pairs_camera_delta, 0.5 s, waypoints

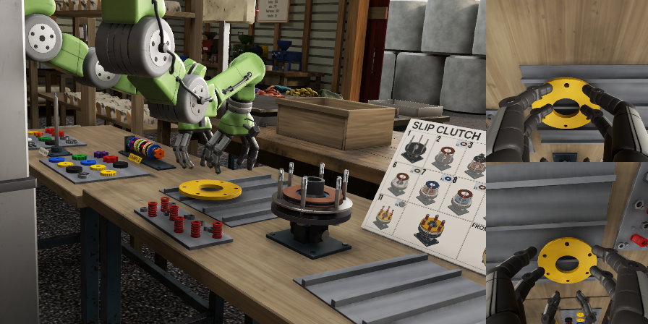R -35 7 1413, -17 92 36, -81 8 -59, 83, tips 19 -54 147, 18 46 146, -18 45 146, -18 -45 146. L -133 3 1547, 6 100 7, 81 -9 58, 45, tips 18 31 147, 18 -30 147, -18 -30 147, -18 30 146. Base. Camera 1250, 6 -97 -22

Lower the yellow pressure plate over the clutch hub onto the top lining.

R: position x=-2 y=+41 z=+9 rotation rx=+0.2 ry=+0.1 rz=-0.1 grip=-31 thumb thumb_x=+0 thumb_y=+18 thumb_z=+0 index index_x=+0 index_y=-14 index_z=+0 middle middle_x=+0 middle_y=-14 middle_z=+0 ring ring_x=+0 ring_y=+14 ring_z=+0 | L: position x=-1 y=+9 z=+2 grip=+1 thumb thumb_x=+0 thumb_y=+0 thumb_z=+0 index index_x=+0 index_y=+1 index_z=+0 middle middle_x=+0 middle_y=+0 middle_z=+0 ring ring_x=+0 ring_y=+0 ring_z=+0 | base forward=+0 left=+0 turn_left=+0.0
